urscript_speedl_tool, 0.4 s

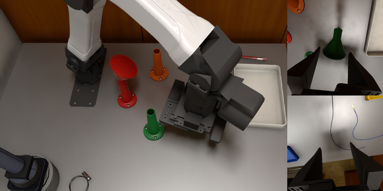R 58 550 -105, 3 100 -1, 10 1 99, 75. L 61 618 377, -8 99 15, 92 13 -37, 75. Camera 675, -9 83 55, 99 10 0

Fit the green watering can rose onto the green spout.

speedl(in_tool([0.000, 0.000, 0.000, 0.00, 0.00, 0.00]), a=5) # right
rq_move(0) # right
speedl(in_tool([0.005, 0.003, 0.084, 0.02, 0.01, 0.04]), a=5) # left
rq_move(0) # left
